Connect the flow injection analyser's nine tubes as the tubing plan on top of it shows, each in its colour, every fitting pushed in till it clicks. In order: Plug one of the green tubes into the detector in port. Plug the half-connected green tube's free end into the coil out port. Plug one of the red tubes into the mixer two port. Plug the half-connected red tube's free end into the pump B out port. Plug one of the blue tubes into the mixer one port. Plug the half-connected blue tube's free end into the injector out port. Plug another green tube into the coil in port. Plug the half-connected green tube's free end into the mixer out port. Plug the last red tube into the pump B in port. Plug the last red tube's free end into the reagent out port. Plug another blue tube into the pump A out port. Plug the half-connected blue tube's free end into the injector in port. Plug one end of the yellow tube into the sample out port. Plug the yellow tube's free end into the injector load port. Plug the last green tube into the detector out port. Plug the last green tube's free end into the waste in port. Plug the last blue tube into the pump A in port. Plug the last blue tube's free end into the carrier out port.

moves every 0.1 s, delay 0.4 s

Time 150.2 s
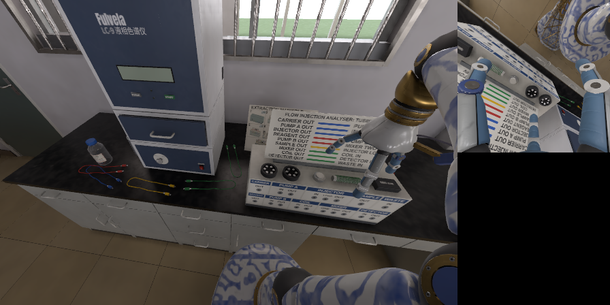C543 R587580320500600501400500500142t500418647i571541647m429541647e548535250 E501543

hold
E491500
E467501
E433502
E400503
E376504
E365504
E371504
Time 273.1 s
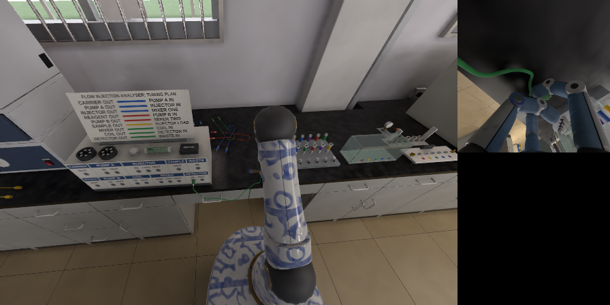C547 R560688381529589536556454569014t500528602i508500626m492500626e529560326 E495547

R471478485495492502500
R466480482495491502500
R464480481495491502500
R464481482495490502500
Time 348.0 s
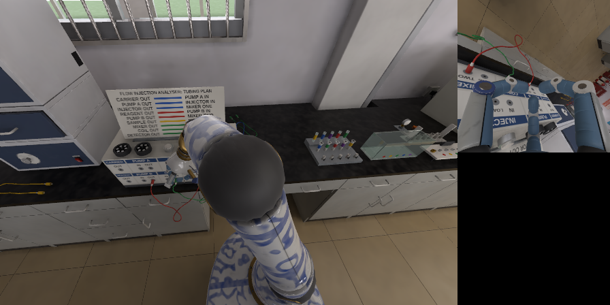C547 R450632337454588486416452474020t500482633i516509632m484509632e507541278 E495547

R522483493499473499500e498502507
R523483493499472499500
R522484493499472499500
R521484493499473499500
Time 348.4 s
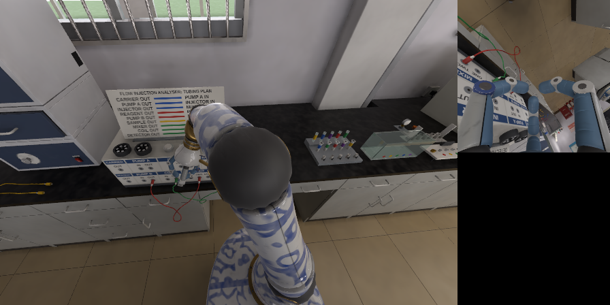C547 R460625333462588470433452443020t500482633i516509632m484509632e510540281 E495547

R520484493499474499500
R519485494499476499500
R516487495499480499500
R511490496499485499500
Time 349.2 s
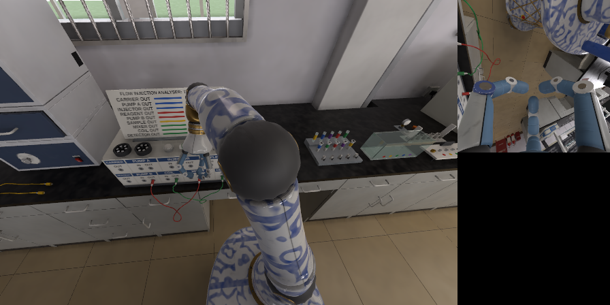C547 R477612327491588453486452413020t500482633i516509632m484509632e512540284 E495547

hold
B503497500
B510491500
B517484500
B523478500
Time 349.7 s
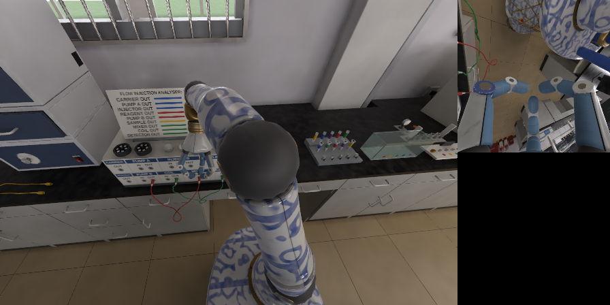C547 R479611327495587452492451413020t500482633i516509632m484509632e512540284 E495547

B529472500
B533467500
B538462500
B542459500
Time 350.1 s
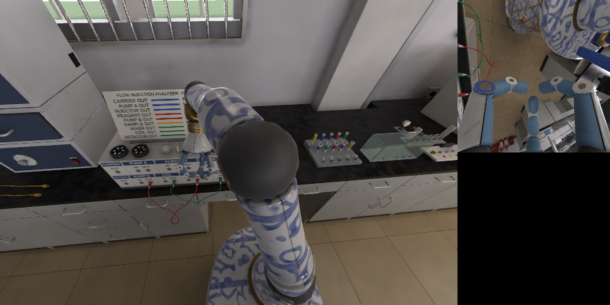C547 R479611327495587452491451413020t500482633i516509632m484509632e512540284 E495547

B545457500
B546456500
B546455500
B545456500
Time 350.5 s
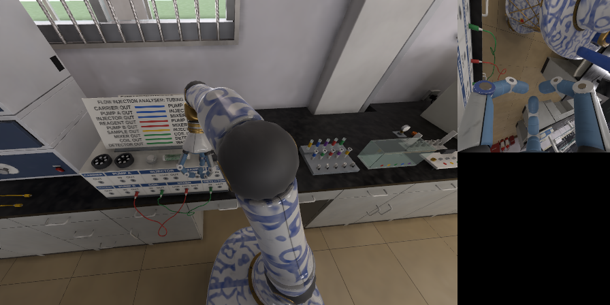C547 R479611327495587452491451413020t500482633i516509632m484509632e512540284 E495547

B543458500
B540461500
B536465500
B532469500
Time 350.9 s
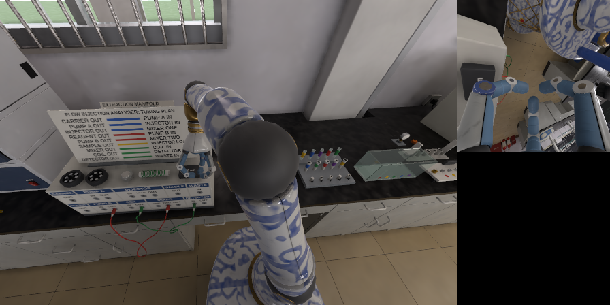C547 R479611327495587451491451413020t500482633i516509632m484509632e512540284 E495547

B526475499
B520480500
B513487500
B506494500
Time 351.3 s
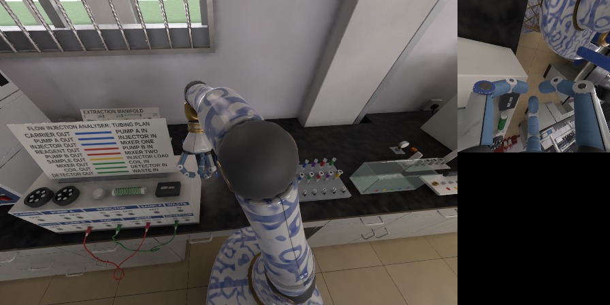C547 R479611327495587451491451413020t500482633i516509632m484509632e514540286 E495547

hold
hold
hold
hold
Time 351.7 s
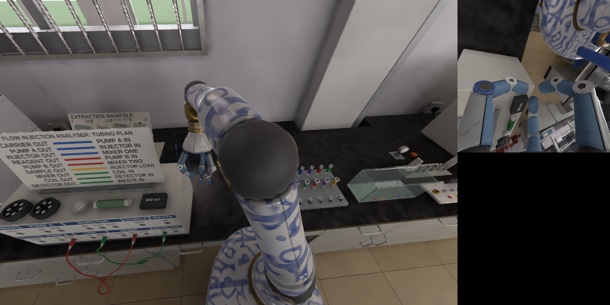C547 R478611327495587451491451413020t500482633i516509632m484509632e512540284 E495547

hold
Rt500501503
Rt500510506
Rt500517498
Rt500523486
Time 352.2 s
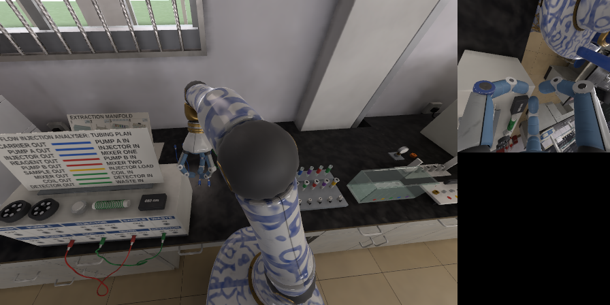C547 R479611327495587451491451413020t500482633i516509632m484509632e512540284 E495547

Rt500523484
Rt500521482
Rt500518481
Rt500514482
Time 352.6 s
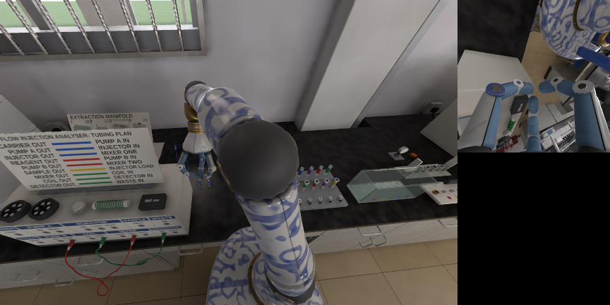C547 R479611327495587451491451413011t500496634i516509632m484509632e512540284 E495547

hold
hold
hold
hold
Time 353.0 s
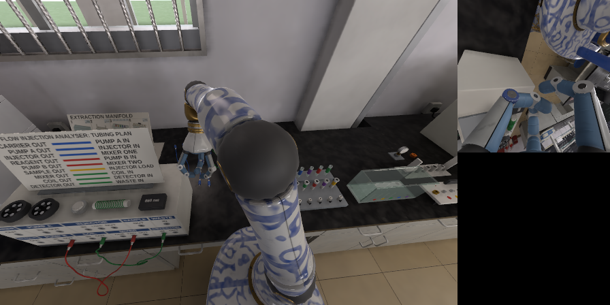C547 R479611327495587451491451413023t500523610i516509632m484509632e512540284 E495547

R501500500
hold
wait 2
R499508507
R499517514t500500499
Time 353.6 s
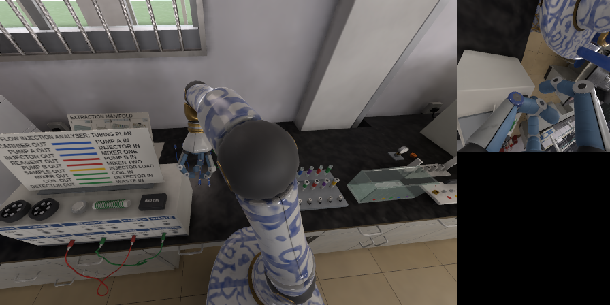C547 R479611327495587451491451413027t500528602i516509632m484509632e512540284 E495547

R498526521
R498531525t500500499
R497536529
R497540532e476525529
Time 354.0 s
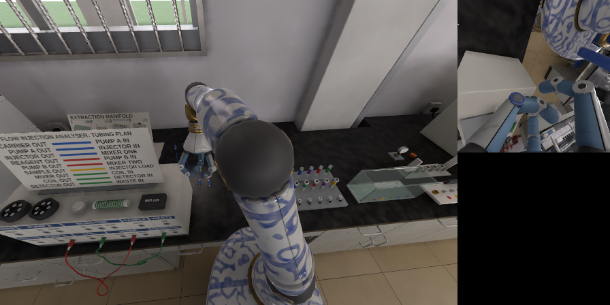C547 R478613329495587451491451413027t500528602i516509632m484509632e511540285 E495547

R497541533t500500501e482526532
R497541533t500500502e489527534
R497541533
R497541532
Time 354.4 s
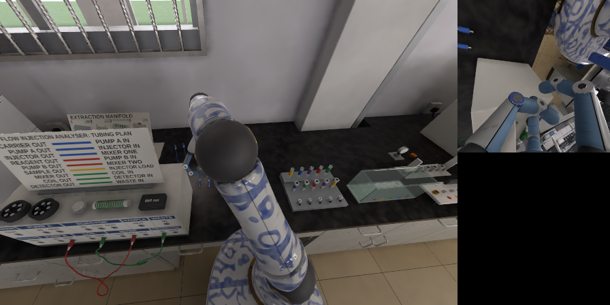C547 R477627340496587451491451413027t500528601i516509632m484509632e503547295 E495547

R497541533
R497540533t500500498e501534533
R496540532
R496539530
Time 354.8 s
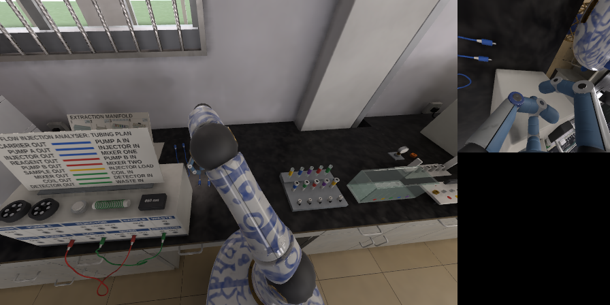C547 R476645354496587451491450414027t500528603i516509632m484509632e496560309 E495547

R497534523
R499529515
R499526508t500500501
R500523504t500500502
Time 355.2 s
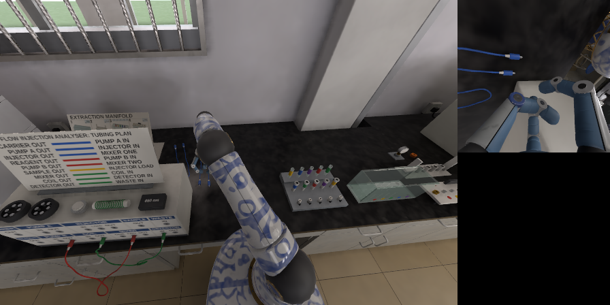C547 R474662368496587451492450414027t500528601i516509632m484509632e495576324 E495547

R500514501
hold
hold
Rt500500498
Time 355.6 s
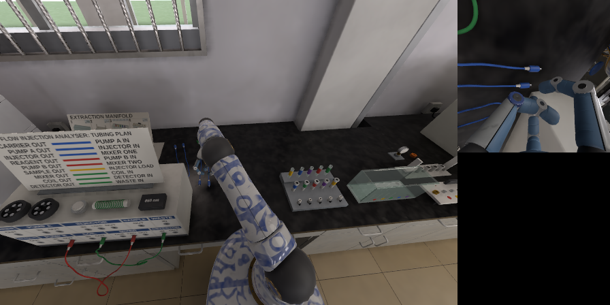C547 R474674374495587451491451413027t500528601i516509632m484509632e496588331 E495547

R500501500
R502508499500499500500
R504515499500498500500
R505520499
R504521499t500500501e496511501
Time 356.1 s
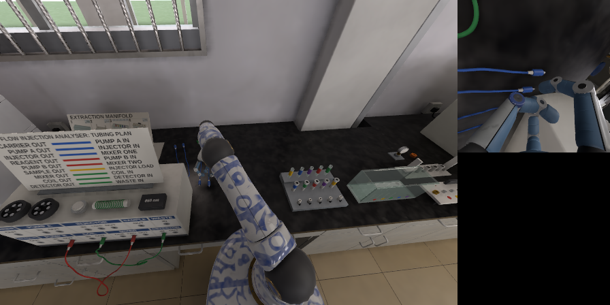C547 R474677374495587451491451413027t500528602i516509632m484509632e496590332 E495547

R502517499t500500502
R500512499
R500506500
hold
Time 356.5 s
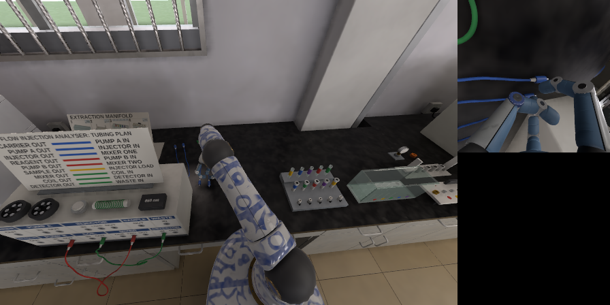C547 R475682373496587451493451413027t500528601i516509632m484509632e496593333 E495547

R500500500t500500498
R500500500
hold
hold
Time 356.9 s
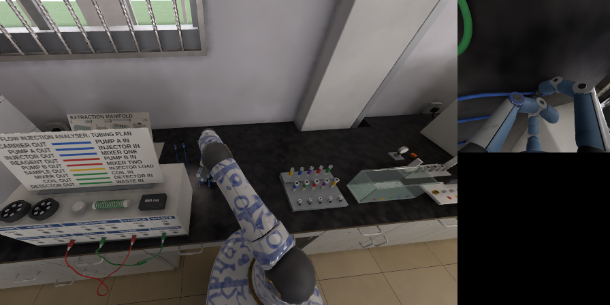C547 R475688373496587451493451413027t500528603i516509632m484509632e494596334 E495547

Rt500500501i492496502m508496502
Ri490495499m510495499
Rt500500501i486492488m512494494
Rt500500501i486492488m509494500
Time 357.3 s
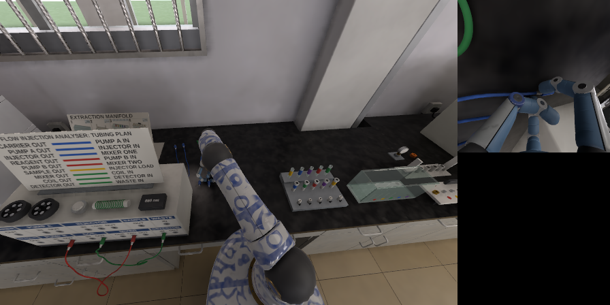C547 R475688373496587451493451413027t500528601i516509632m484509632e494596334 E495547

Ri486493487m514493487
Ri485496487m514494487
Rt500500499i485498487
Rt500500498i485500489m513498490
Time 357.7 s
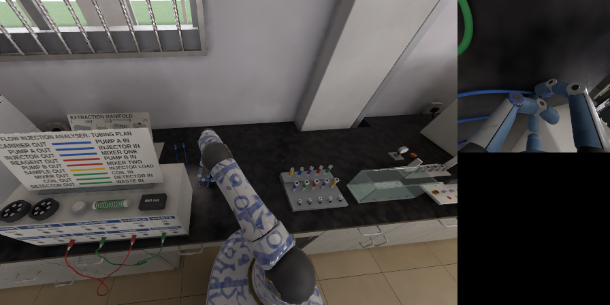C547 R475688373496587451493451413016t500528602i509504632m491505632e494596334 E495547

Rm513499491
Rm513499492
Rt500500501
hold
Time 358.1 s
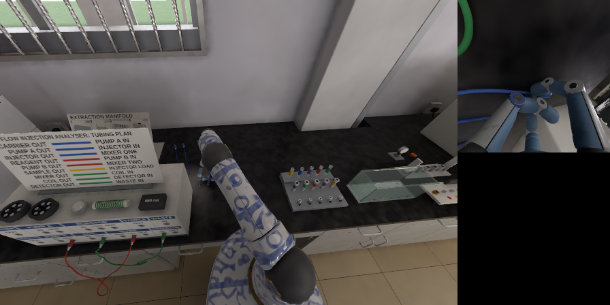C547 R475688373496587451493451413013t500528602i508499628m493499629e494596334 E495547

R500498500
R500487500
R501474500501501500500
R502465500501504500500
R503459501501509499500
R506452502502516499500e507464486
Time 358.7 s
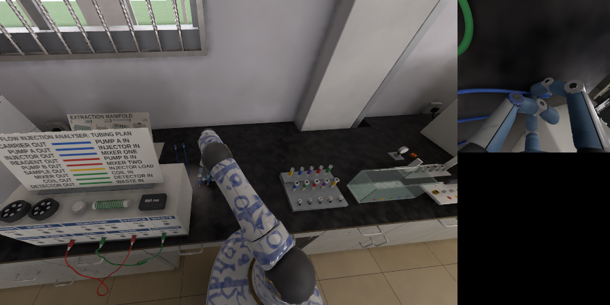C547 R475688373496587451493451413014t500528601i508499628m492499629e495596334 E495547

R509447501503521499500e509459482
R509445501503523499500e512460481
R509446503502523498500e513465481
R508450505502524499500e513470483
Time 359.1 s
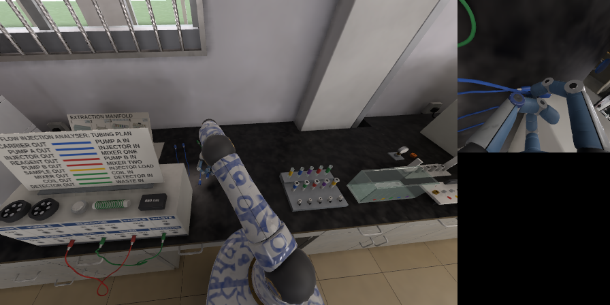C547 R476672374492588454484453413014t500528602i508499628m492499629e496586331 E495547

R508455507501524500500e512475485
R507461509500524501500e512482489
R506465511499524501500e512485491
R506468511499524502500e511488492
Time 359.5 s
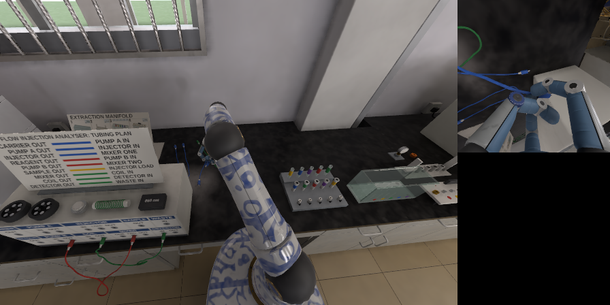C547 R480649375479591463454458422014t500528601i508499628m492499629e501569322 E495547

R506469512499524502500e510488492
R506470512499524502500e509489492
R506469513499525502500e508488491
R505470512499525503500e507489490
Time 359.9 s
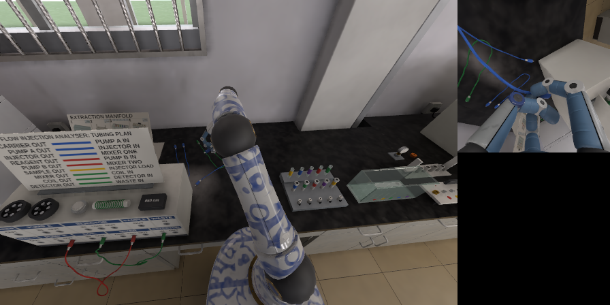C547 R482632379466590474430457443013t500528602i508499628m492499629e506560317 E495547

R505470512499525503500
R505470513500524502500
R505470513500524502500
R505471513500523503500
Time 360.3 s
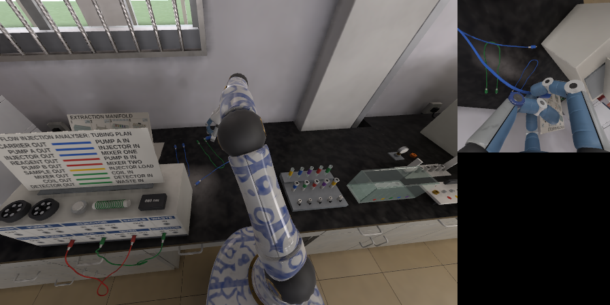C547 R484619385456589487416454472014t500528601i508499628m492500629e510555313 E495547

R504473513501522503500
R504476513501521502500
R502477513502520503500
R503478514503519503500
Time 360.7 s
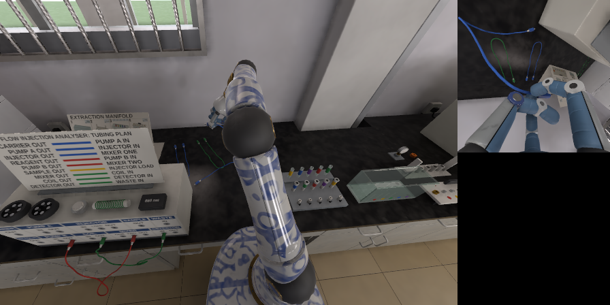C547 R486608390452587501413452500013t500528601i508499628m492500629e513550308 E495547

R503479514503519503500e496496491
R502479514503519503500
R501479514503519502500
R503479515503519502500
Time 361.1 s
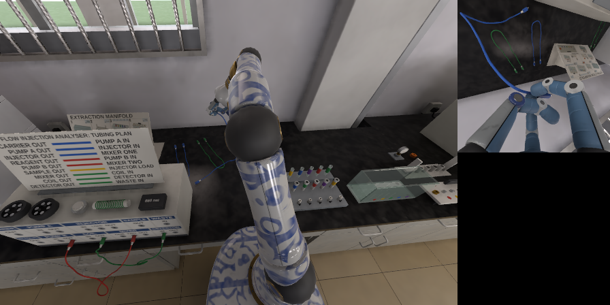C547 R488596397451585520420447529013t500528602i508499628m492500629e514547304 E495547

R503479515503519503500
R502479515503519503500
R502478515503519503500
R502479515503519503500
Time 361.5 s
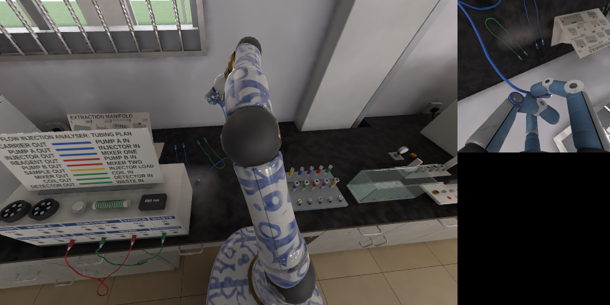C547 R488588403455582534431443546013t500528601i508499628m492500629e513546301 E495547

R502479515503518503500
R502477514504517503500
R501475513505516503500
R501475511506513503500
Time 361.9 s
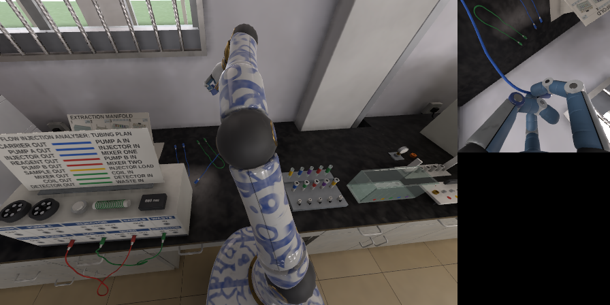C547 R490578410464579550452438562013t500528602i508499628m492500629e511546300 E495547

R502475509507510503500e494503499
R503474508508507503500
R501474507509505503500
R502472505510503503500
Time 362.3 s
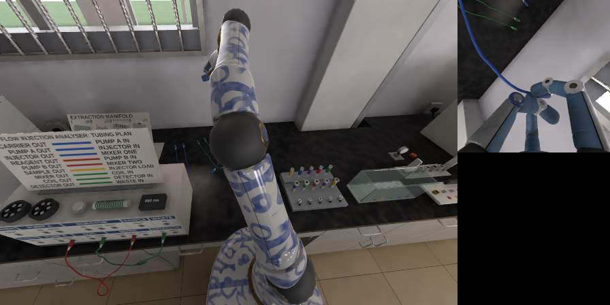C547 R491568416474574562471433568013t500528601i508499628m492500629e508548301 E495547

R502471504511502503500
R502471504511501503500
R502470504511500503500
R502471504511500503500
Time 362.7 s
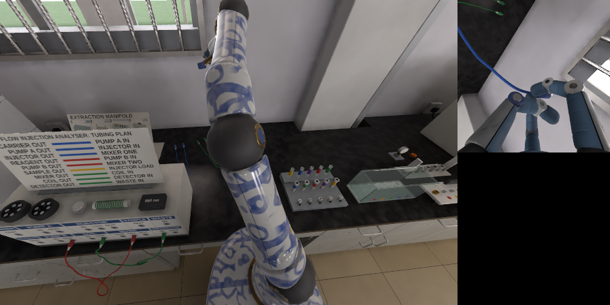C547 R492556420478565572481424562013t500528601i508499628m492500629e506548301 E495547

R501474503510501503500
R501484502506500502500
hold
hold
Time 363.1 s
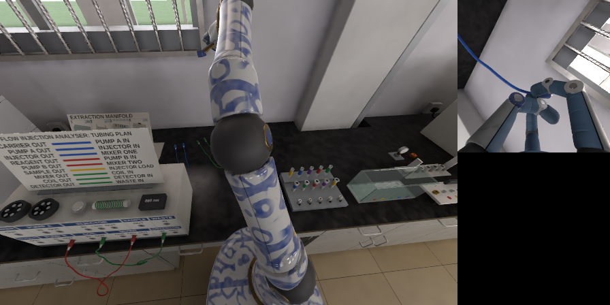C547 R492545422476554581485416552013t500528602i508499628m492500629e508546298 E495547

hold
hold
hold
hold
